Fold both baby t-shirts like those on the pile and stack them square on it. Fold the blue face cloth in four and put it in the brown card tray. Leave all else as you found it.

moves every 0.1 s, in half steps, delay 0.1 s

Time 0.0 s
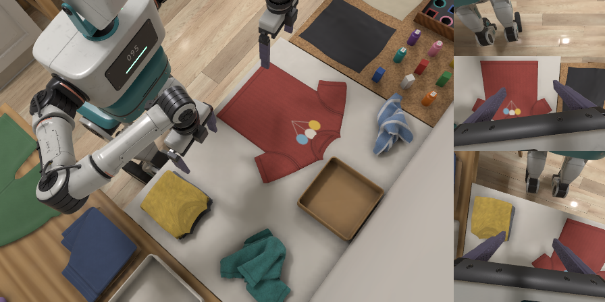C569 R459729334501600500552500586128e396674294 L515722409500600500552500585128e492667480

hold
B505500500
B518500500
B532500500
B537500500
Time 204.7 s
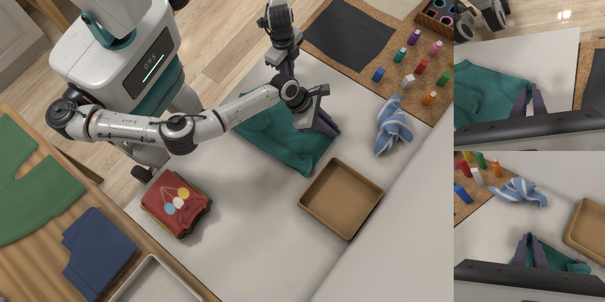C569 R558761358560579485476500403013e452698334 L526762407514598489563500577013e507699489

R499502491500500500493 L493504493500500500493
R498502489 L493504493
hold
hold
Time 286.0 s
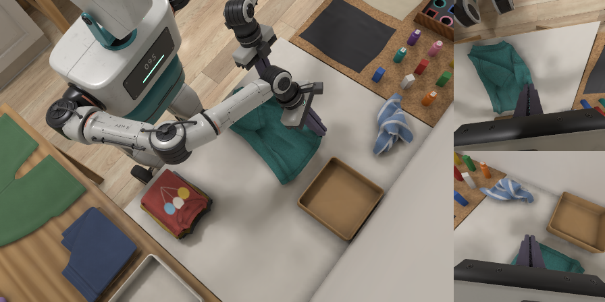C569 R547750353552583480464500407003e449691326 L510742390531592475564500577003e510690480

R486496481502508503500 L476490473
L492498491
L500500500
hold
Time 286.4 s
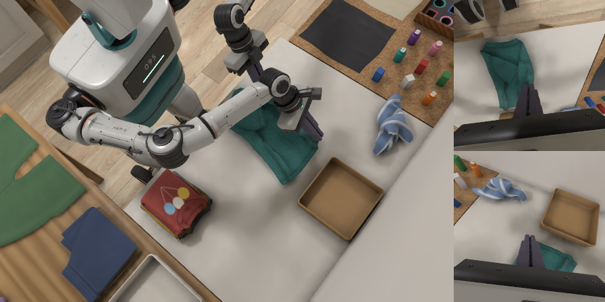C569 R544749349550584479460500408003e447690323 L505740386532591474564500577003e512687472

hold
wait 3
R489506486501506502500e496490493 L481508477
R479510473502512503500e493492485 L463516455e510484433
R478512471503514505500 L458518448
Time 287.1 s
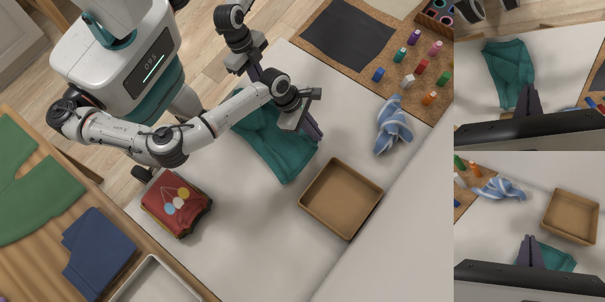C569 R543749348549584478459500409003e447689322 L504740384531591474564500577003e513686470

R481516477503512508500 L465520456
R485516483501510506500 L471524464
R487516482502508503500 L474524469
R489514486502508503500 L477526474
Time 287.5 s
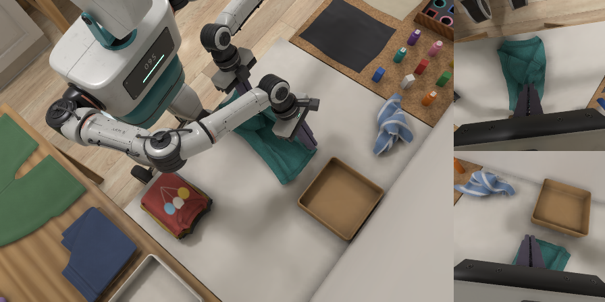C569 R539752343543587475451500413003e446690320 L496745374532591474563500577003e514685455

R492514486502508503500 L481528477
R495516491501506502500 L484530482
R496516493501504502500 L489528486
R498510497501504502500 L495518491
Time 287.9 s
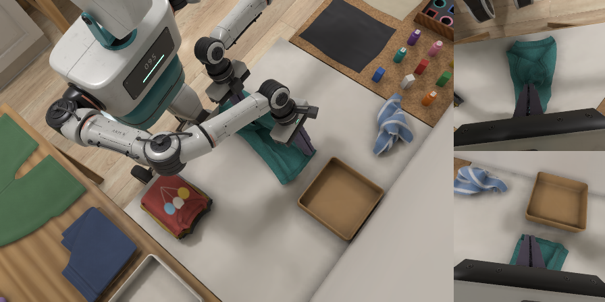C569 R537756340540588474446500416003e446691318 L491751369532591474564500577003e515687446

hold
hold
hold
hold
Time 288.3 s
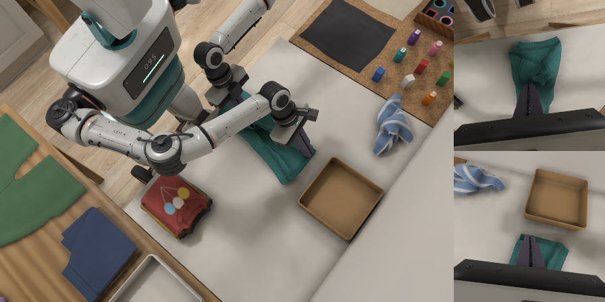C569 R537757339539588474445500417003e446692318 L491753368532591474564500577003e515688445

R500508500 L500510500
R500516500500500500510 L500520500500500500510
R500514500500500500508 L498518501500500500508
hold
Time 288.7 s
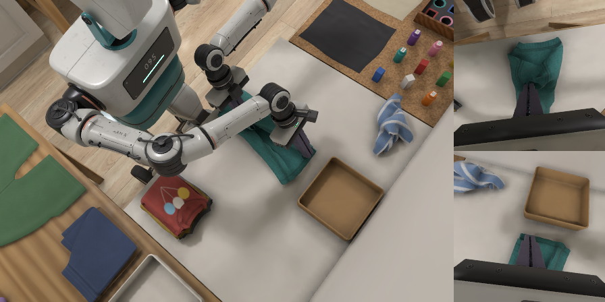C569 R537759339539588474445500417003e446693318 L491756368532591474564500577003e515689445

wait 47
R500500500500500500511 L500500500500500500511
hold
hold
hold
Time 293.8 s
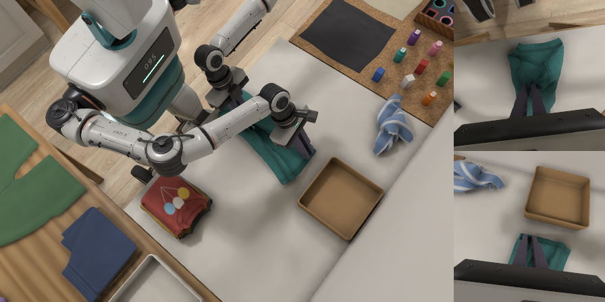C569 R537759339539588474445500417011e446693318 L490756368532591474564500577011e515690445

hold
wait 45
L499500498
R493500493 L492500491
R486500485 L485500483
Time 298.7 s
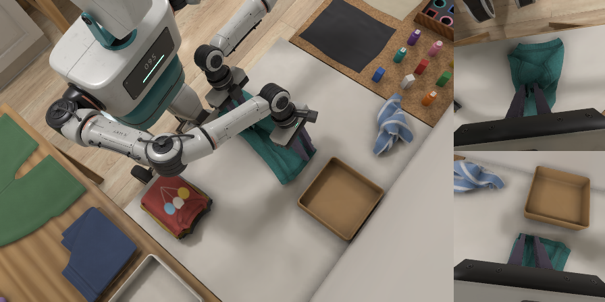C569 R537759339539588474445500417022e446693318 L490756368532591474564500577022e515690444

R484500477 L483502480
R484496477 L482498483500500500504
R486480485 L489474493
R490464492 L498446504500500500508
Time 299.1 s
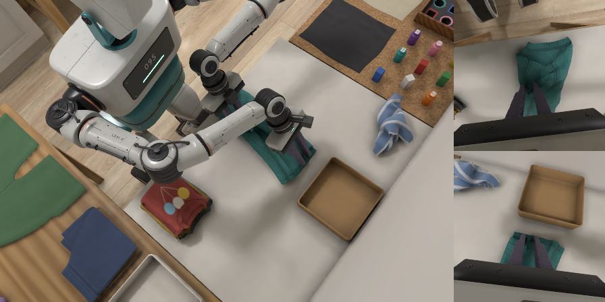C569 R533759335539588474445500417022e443692313 L487756364532591474564500577022e514689438

R492452495 L504430514
R492450495501496502500 L507426519499498503500
R490458492500484504500 L509440523500488507500
R486472490503474508500 L511458526503478512505e495476526
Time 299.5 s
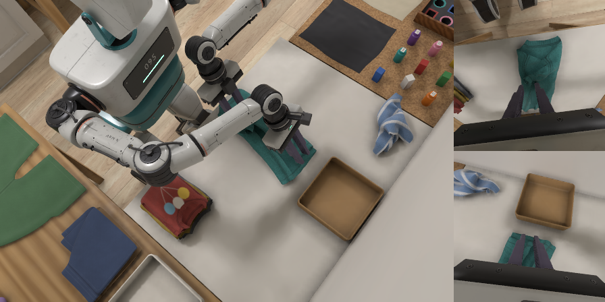C569 R532751334540588475445500416022e441687311 L487744366532591474563500577030e513683442

R483480487505470511500 L514468534503472517500
R479482485505468511500 L518472541502472515500
R476484484503466512500 L523476549502472515500
R474488481503466512500 L525480552502474515505
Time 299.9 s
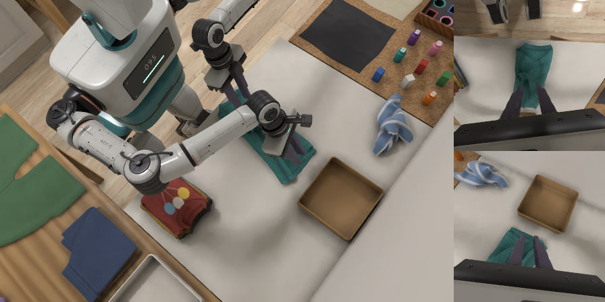C569 R528744331537592486466499406022e437686305 L490734374525595481547505588035e513679450

R472492477505468511500 L528486560502474515500
R470496478504470510500 L526492561502474515500
R481500488501480506500 L516498537502484511500
R493500497 L505500511
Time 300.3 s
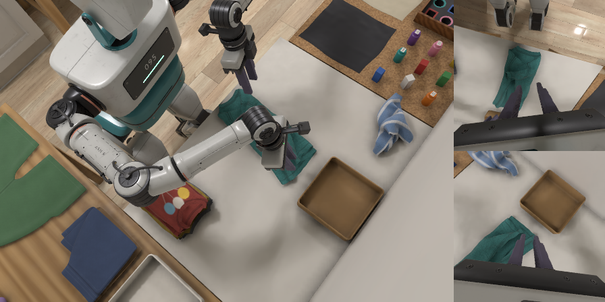C569 R521742327532595497490500401022e432686298 L496731386517597486528509596040e513681464

hold
hold
R501500497500490500500 L515500493497490507500
R499500494500478500505 L529502489494480513500
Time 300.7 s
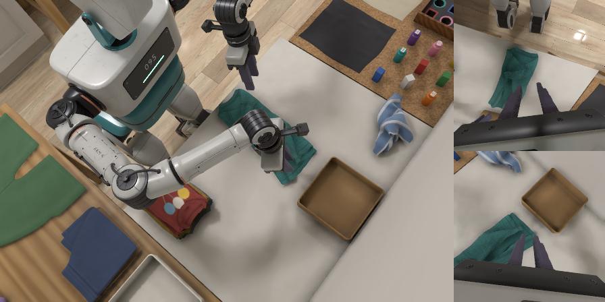C569 R521742326531595498493500400022e431687298 L496731388516598487525509596040e513682465

R497502492502474499500 L532502487493476516500
R499502494501474497508 L530502484492476517500
R500502496501474497500 L531502481492478517500
R500502496501474497504 L532504480492478514503
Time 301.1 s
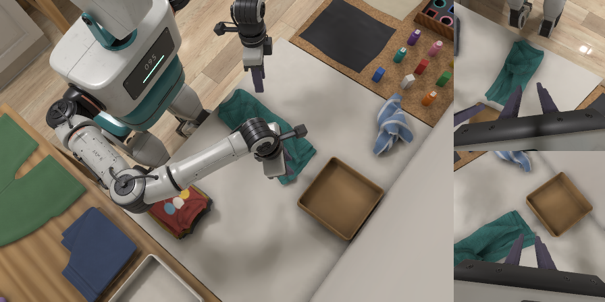C569 R520742325532595504511500401030e429689295 L503731385507598484508516598040e513685467

R499502494500474500500 L531504478492476514500e501506502
R498502497500474500503 L530504477492476517500e501506502
R499502498501474497500 L532504476492476517500
R501502497501474497503 L532506476492478514500
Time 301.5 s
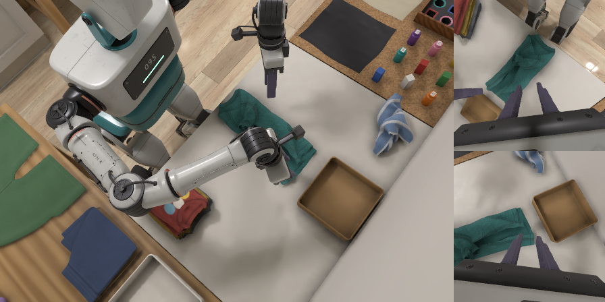C569 R520743324531595509529500404037e428691294 L509732381499598479490521597040e514687467

R501504497500474500500 L531506474492478514500
R500504500500474500500 L533506473493476516500
R502502499500478500500 L533508470494478518500
R502504499500484500500 L532510468497480518500
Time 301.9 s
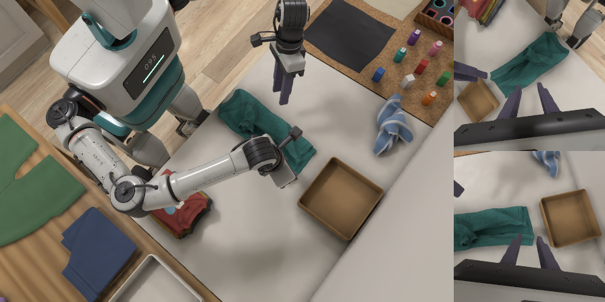C569 R520743324529594517550500413040e429693294 L517733374490595472468523592043e514690465

R503506501500486500500 L532512464499478517500
R502506499498484501503 L531516459499478517500
R503506501498484501500 L529518456499480517500
R503506501498486501500 L528520454499480517500
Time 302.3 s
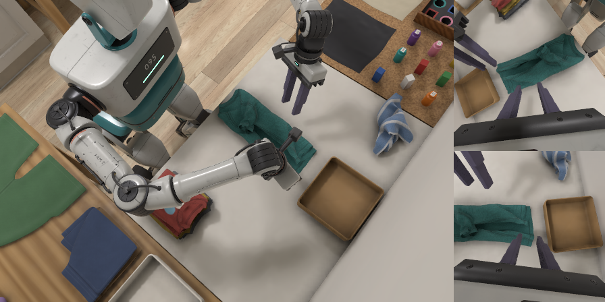C569 R520744323527594520560500420040e430694295 L524736367481593469451519585043e516693457

R503508501498486501500 L528522450499478517500
R504508502498486501500 L527526448500478519500
R504510502501484502500 L526526446499480517500
R506510501501484502500 L526528444499480517500
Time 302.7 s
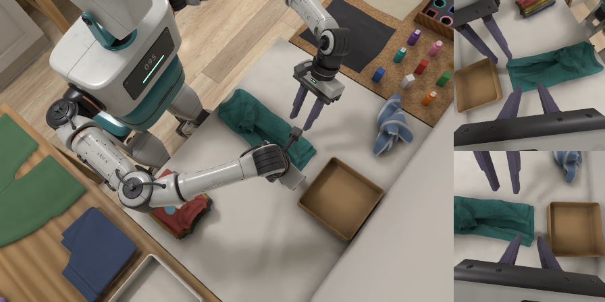C569 R521746324524595521568499427043e432695297 L529740357474590465437512577043e516696445

R505510504498486501500 L529528440499478517500
R504508502498486501500 L525528442499480517500
R503506501 L516516464499488510500
hold
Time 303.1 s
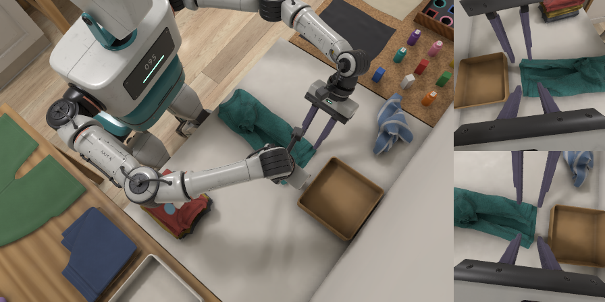C569 R522748324520595524577500436043e435696300 L536747343466585460424500565043e513699429

L502498499499498498500
hold
hold
R497518499 L498520501
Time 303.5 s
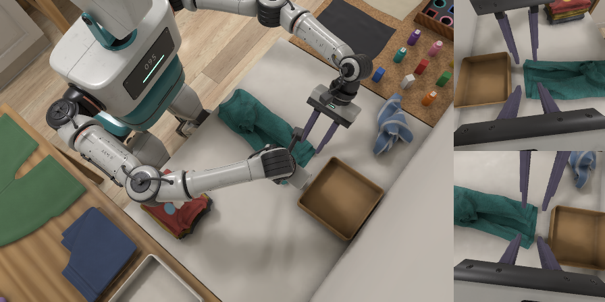C569 R522748324519595524577500437043e435696300 L536748342466585459423500563043e512700427

R496536500 L495538503
R496542500 L497542502
R497538499 L498536501
R499534498 L501532497
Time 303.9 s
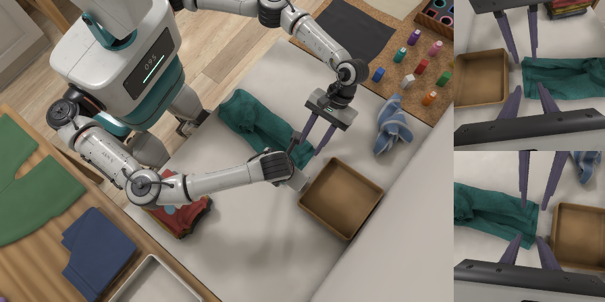C569 R522755324519595524577500437043e434699299 L536754342466585459423500563043e513703429

R502530499 L502530496
R503524498 L502524496
R502516496500500500494 L503516498500500500493
R502510499 L502510499
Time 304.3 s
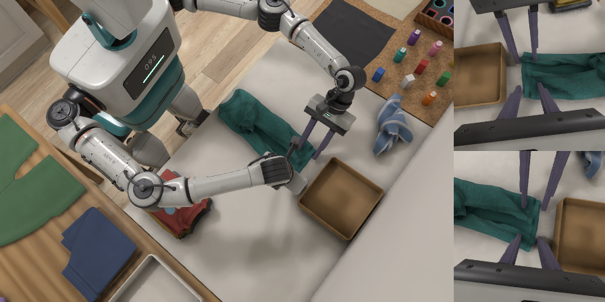C569 R522761324519595524577500437043e434702299 L536761341466585459423500563043e513706428

R500504500500500500486 L500506500500500500486
R498504501 L498506501
R495504503500500500482 L496506505499500498492
R495504503 L494506506
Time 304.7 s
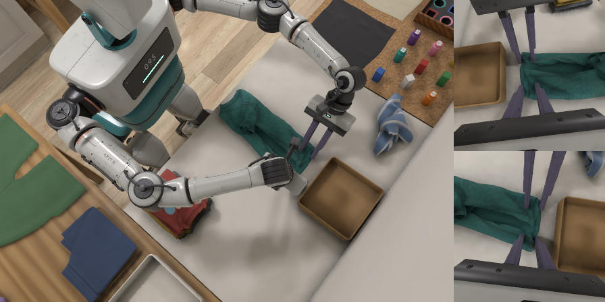C569 R522762324519595524577500437029e434703299 L536761341466585459423500563029e513706428

R495504503498500501492 L494506506502500499492
R495504503 L494506506
R495504503500500500495 L496506505501500502495
R496504505 L496506505
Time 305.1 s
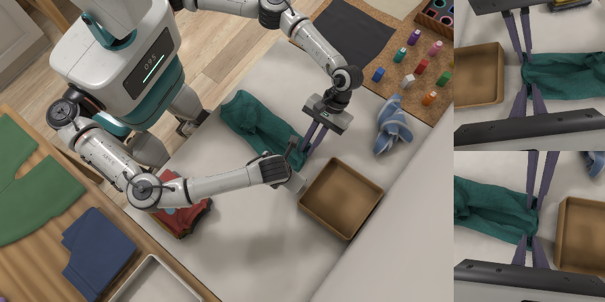C569 R521762325519595524577500437013e434703298 L535761342467585459423501563014e514707431

R496504505500500500495 L498506504500500500495
L498506504
R497504502 L498506504
hold
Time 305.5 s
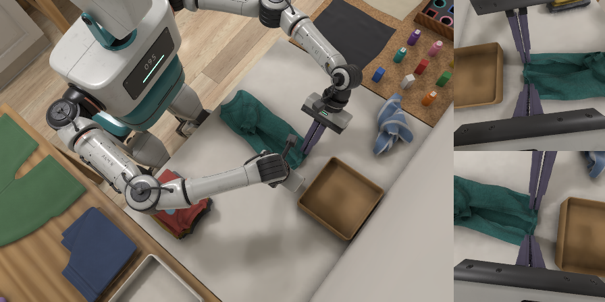C569 R520762326520595524577499437003e433703297 L534761343467584458423501563004e514707433

hold
hold
R497486502 L498486504
R495466503501502502500 L496468505503502501500
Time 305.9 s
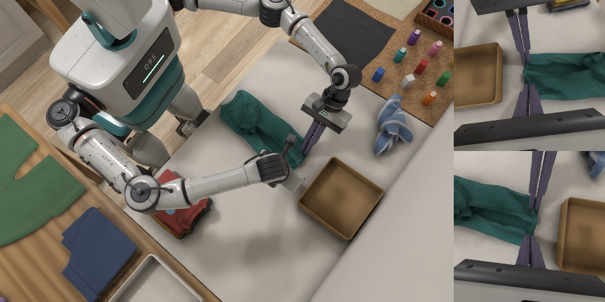C569 R520761326520595524577500437003e433703297 L534761343466584458423500563004e514707433

R493454507 L494454506
R490452511500502500500 L491452508500502500500
R486450516500504500500 L488450515500504500500e503470517
R481448519500504500500 L483450518500506500500
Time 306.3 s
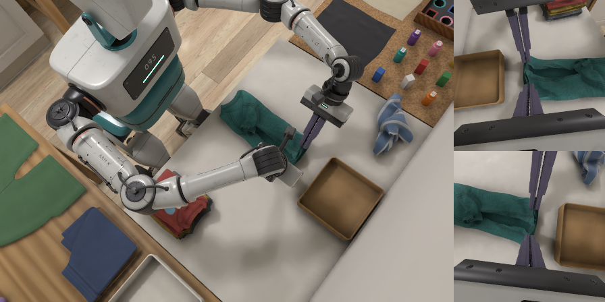C569 R518753327520595524577500436003e432698296 L533752344466585459423500564004e514703434

R475452525500504500500 L479452523500504500500
R472454531500504500500 L475454527500504500500
R467460534501504502500 L471458532
R464464537e486472492 L467464537501504502500
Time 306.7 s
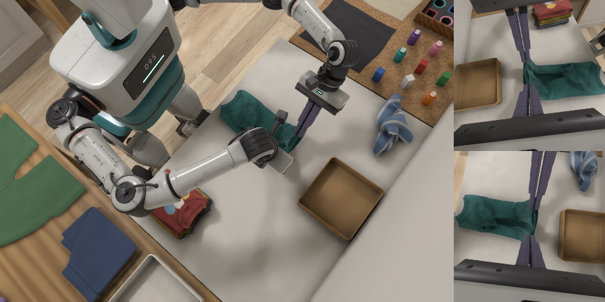C569 R513742333521595523574499433003e429693294 L528742349465585461426500567004e516698440

R461470540e486474492 L462470542
R462474542500502500500e486482492 L461474540
R476484526 L476484526500502500500
R491496508
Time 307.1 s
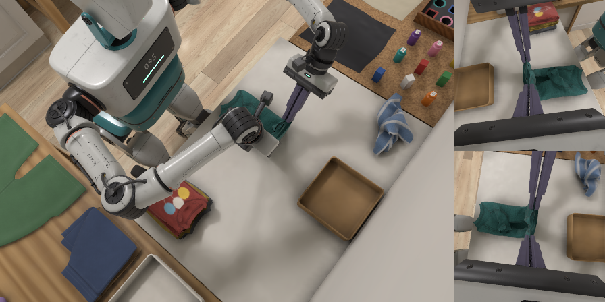C569 R504735342522595522573499432003e426688292 L520734359465585461427500568004e516695451

R500502500 L500502500
hold
hold
hold
R483488518 L484488517500502500500
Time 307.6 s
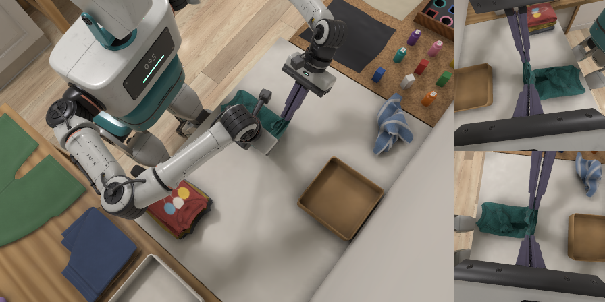C569 R504735343521595523573500432003e425687292 L519734359464585462427500568004e516695452

R465476535500502500500 L468478532
R458476542 L459478540500502500500
R458488542501502502500 L458486542
R458498542501502502500 L459496544
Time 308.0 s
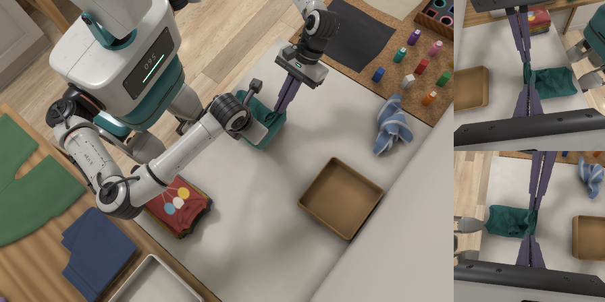C569 R498731349522595522572499431003e424685291 L513731365464585462428500569004e516694459

R456504543 L457504545498502501500
R456510543 L456510543
R459516544 L457516545501502502500
R459522544 L459524544e486504549
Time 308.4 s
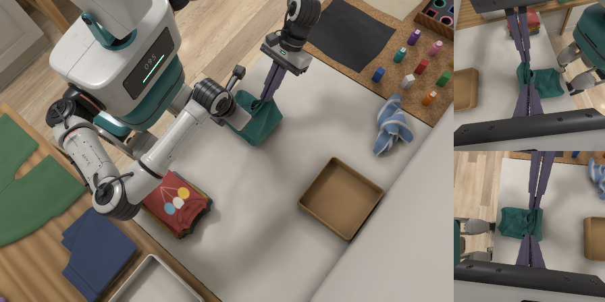C569 R488732358522595522572500430003e422684291 L504731374464585461428501569004e514696471

R461530543 L462530542
R465538538 L465536538
R469542533 L467542534
R473542528e507504503 L473544528
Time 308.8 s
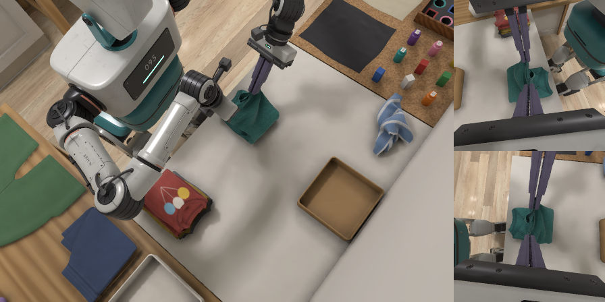C569 R481737367522595522572500430003e423685291 L497736383463585462428500570004e511698482

R477542524e507506503 L477542524
R481544519 L481542519
R483542515 L485540514
R491524508 L493524507
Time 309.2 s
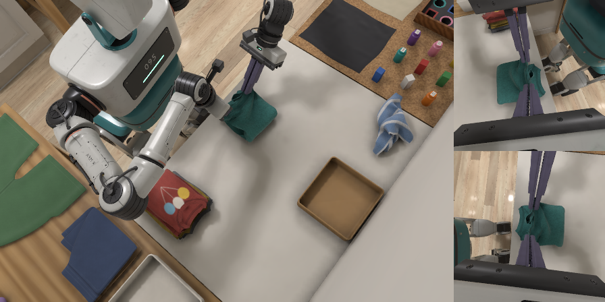C569 R475747372522595522572500430003e425688292 L491746389463585462428500570004e508702489

L498508504
hold
L500500500
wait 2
R499518503 L500518504
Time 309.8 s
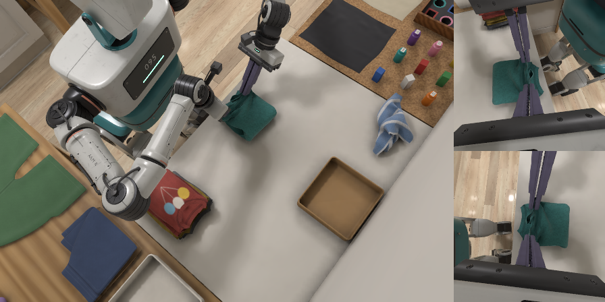C569 R473751374522595522572500430003e425689292 L489750390463585462429500570004e507703490

R498534508 L498534508
R496532509 L496532509
R494520509500500500511 L494520509500500500510
R492508510499500498500 L492508510499500498500
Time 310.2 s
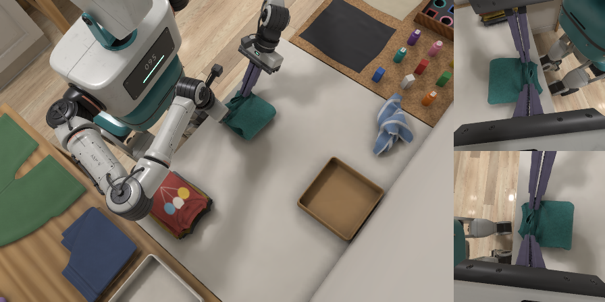C569 R473756375521595522572500430003e427691292 L489756391463585462429500570004e506705492

R489500509496500498525 L490500511498500497524
R487494510495500496500 L489496509498500497500
R489494509497500495511 L489496509496500498527
R494498509501500494500 L490496506494498499500
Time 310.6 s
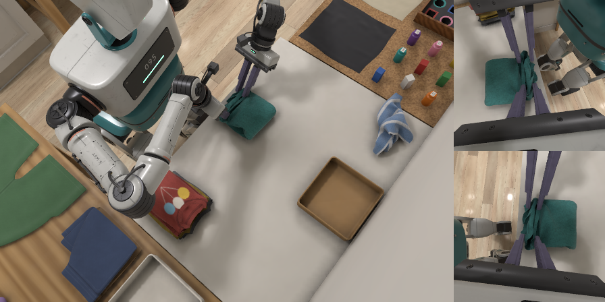C569 R471757377523595520572497430028e428690294 L486756394464585461429502570028e504705495

R499500510503498493506 L489498502493498500506
R503502512504496491500 L488502500491498501500
R506504513504498491500 L489504497492498503500
R504502510501498494500 L493502497
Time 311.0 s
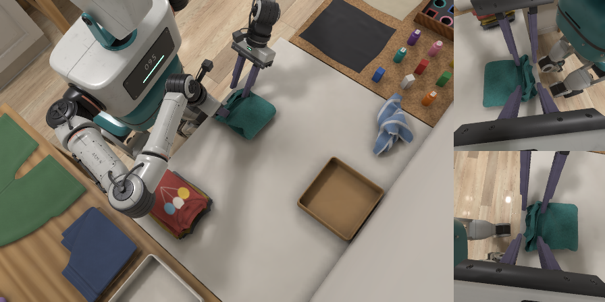C569 R470757380528593522573494431041e428691293 L484756394465583456428506569041e501705499

hold
R502500499500500500500
hold
hold
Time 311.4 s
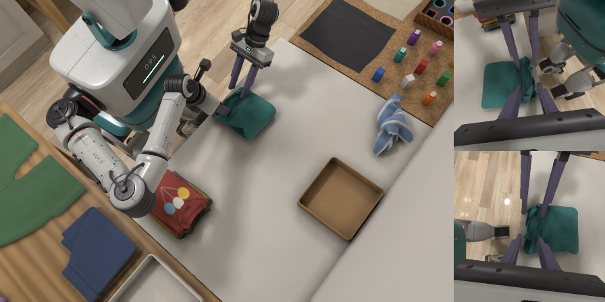C569 R471757381530593523573493432041e428691294 L483756394465582454427507568041e501705499

hold
hold
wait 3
R500510500 L500510500
R500518500500500500503 L498518501500500500503
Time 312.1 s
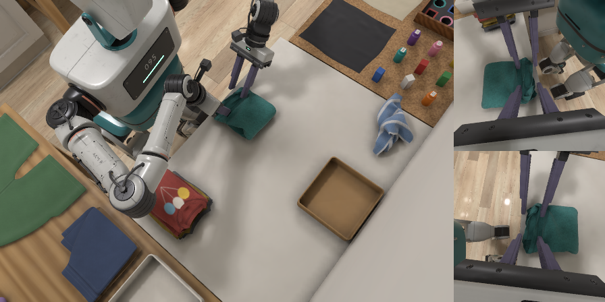C569 R471757381530592523573493432041e428691294 L483756394465582454427507568041e501705499

R498520501 L500520500
R500518500500500500505 L500518500500500500505
R500514500 L500514500
R500508500500500500497 L500510500500500500494
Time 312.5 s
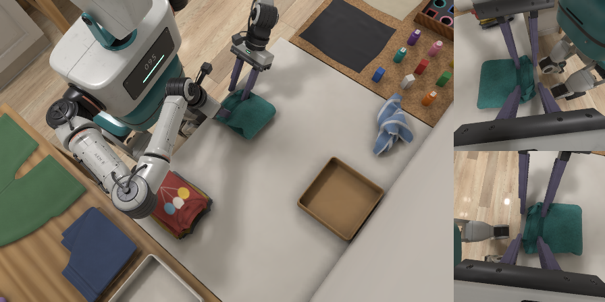C569 R471761381530593523573493432046e429693294 L483760394465582454427507568046e501706500

R502506499500500500494 L502510499
R503506498501500502488 L502508499503500501488
R505506497 L502508499
R503506498502500503490 L502508499504500502494
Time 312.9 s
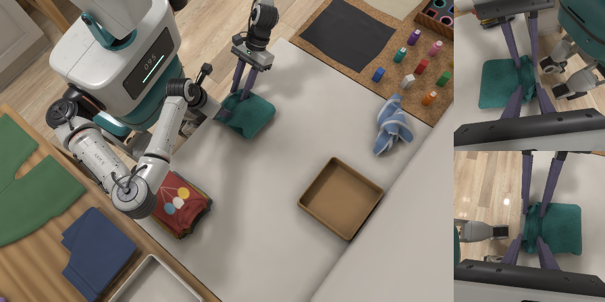C569 R471761380531592523573493432040e429694293 L484760393465582454427508568034e501706499

R504506495 L503508498
R506506494501500502490 L503510498504500502493
R506506494 L503508498
R504506495 L503510501504500502493
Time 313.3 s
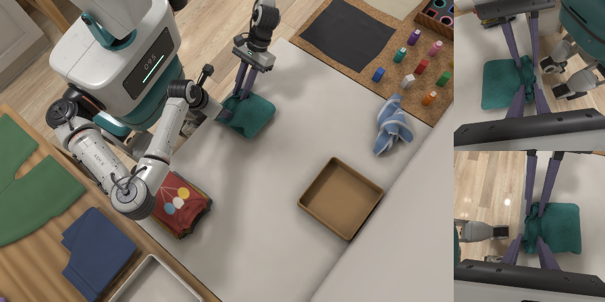C569 R472761380530592524573494432040e428694293 L485760393465582454427507568022e501707498

R504506495502500503500 L504510500
R502506499502500503490 L501510502504500502493
R502506499502500503490 L503510501504500502500
R501508497500500504490
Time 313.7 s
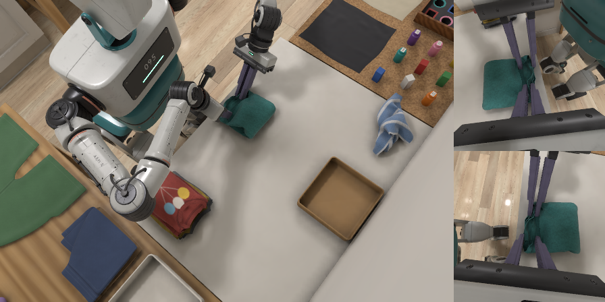C569 R473761379530592524573495432030e427695292 L485760392464581454427506568008e502707498

R502508496 L503510501504500502500
R500508500502500503490
R500508500501500502490
R498508501501500502495
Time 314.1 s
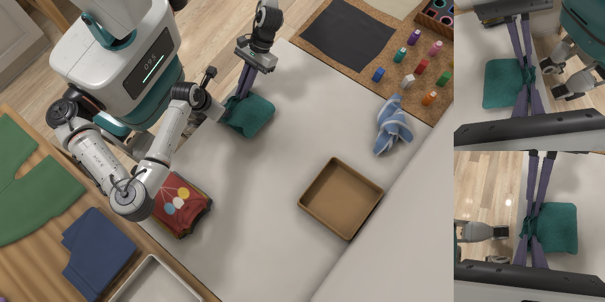C569 R474761379529592525573496432010e427695292 L485760392463581455427505568008e502707497

R498508501499500503495
hold
hold
hold
R497496499501500502490 L502498499
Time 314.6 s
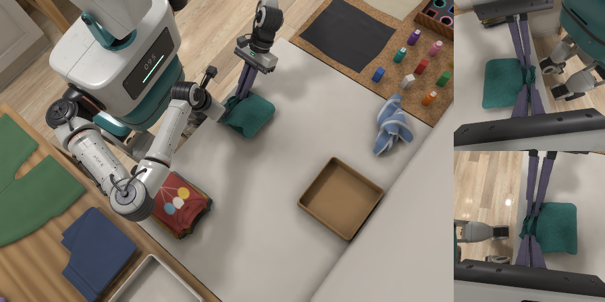C569 R474761379529592525573495432004e427695292 L485760392463581455427505568008e502707497

R499482498 L503484498
R503474498 L505476497503500501495
R505470497 L505470497
R503470498 L505470497
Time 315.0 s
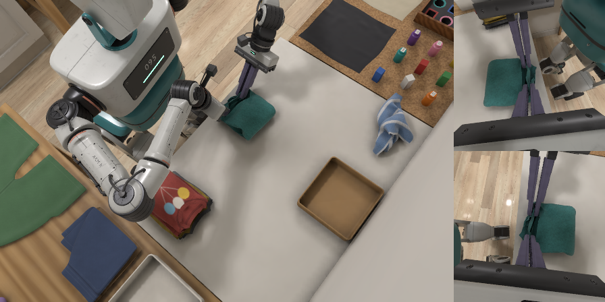C569 R474758379528593525573496432003e427693292 L486757392463582456427503568007e503706496

R503472498e496476500 L503472498
R502484496e497482502 L501482497
Re498494501
R500500500
